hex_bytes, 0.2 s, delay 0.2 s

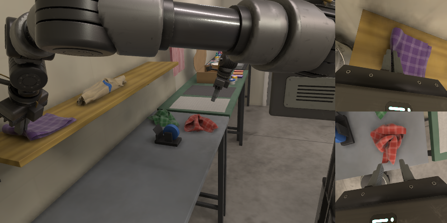R 215 455 1248, -32 94 12, 38 0 93, 42. L -416 268 601, -50 81 32, 37 -14 92, 4. Base. Camera 637, -3 38 92, 100 8 0

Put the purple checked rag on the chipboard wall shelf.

8008008008008008009DB80F7CC7F87F17EB7F89A3800800800
